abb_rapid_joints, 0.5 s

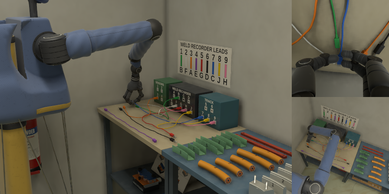R joints 99 2 -120 87 -47 10 -3, 765 213 28, 1 22 -97, -100 1 -1, 5, tips 0 -16 159, 15 10 159, -15 13 160. Torso joints 769. Base. Camera -502 -1916 739, 52 81 -26, 84 -55 -2
MoveAbsJ [98.5,2.4,-120.4,86.7,-47.4,10.0,-2.6], vmax, fine, tool0;
g_MoveTo 5.0;
Set_thumb [0.0,-15.7,158.5];
Set_index [15.2,10.4,159.4];
Set_middle [-15.2,13.1,160.4];
Set_torso [768.9];
Set_base [0.0,0.0,0.0];

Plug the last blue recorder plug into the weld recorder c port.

MoveAbsJ [103.5,11.4,-116.1,95.0,-53.6,7.4,19.0], vmax, fine, tool0;
g_MoveTo 0.0;
Set_thumb [0.0,0.5,148.3];
Set_index [15.2,-2.0,152.0];
Set_middle [-15.2,-2.1,152.1];
Set_base [0.0,0.1,0.0];
